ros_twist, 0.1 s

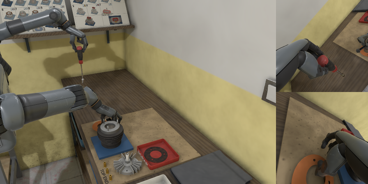R 562 162 29, 5 -3 -100, 80 -60 6, 22, tips 17 20 108, 26 73 109, 6 44 75, -13 40 66. L 499 448 397, 0 0 -100, -94 34 0, 20, tips 16 -28 124, 25 -67 125, 6 -60 123, -14 -43 57. Base. Camera 223 -862 738, 40 81 -43, 89 -45 -2

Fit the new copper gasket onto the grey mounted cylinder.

right_twist: {linear: {x: 0.002, y: 0.000, z: -0.024}, angular: {x: 0.00, y: 0.00, z: 0.00}}
right_gripper: {position: 0.022}
right_thumb: {thumb_x: 0.000, thumb_y: 0.000, thumb_z: 0.000}
right_index: {index_x: 0.000, index_y: 0.000, index_z: 0.000}
right_middle: {middle_x: 0.000, middle_y: 0.000, middle_z: 0.000}
right_ring: {ring_x: 0.000, ring_y: 0.000, ring_z: 0.000}
left_twist: {linear: {x: 0.000, y: 0.000, z: 0.000}, angular: {x: 0.00, y: 0.00, z: 0.00}}
left_gripper: {position: 0.005}
left_thumb: {thumb_x: 0.000, thumb_y: 0.000, thumb_z: 0.000}
left_index: {index_x: 0.000, index_y: 0.000, index_z: 0.000}
left_middle: {middle_x: 0.000, middle_y: 0.000, middle_z: 0.000}
left_ring: {ring_x: 0.000, ring_y: 0.000, ring_z: 0.000}
cmd_vel: {linear: {x: 0.000, y: 0.000}, angular: {z: 0.00}}
